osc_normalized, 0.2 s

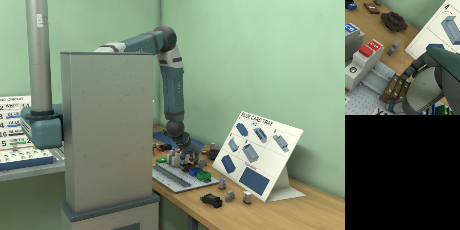R 214 -496 37, 20 0 -98, 0 -100 0, 28, tips 15 15 124, 15 73 125, 6 44 63. Base. Camera -1022 361 556, 84 -52 -19, -52 -85 2

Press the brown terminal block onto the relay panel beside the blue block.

[0.000, -0.001, 0.123, 0.000, 0.000, 0.000, 0.34, 0.000, -0.057, 0.006, -0.004, 0.062, 0.007, 0.000, 0.000, 0.000, 0.000, 0.000, 0.000]
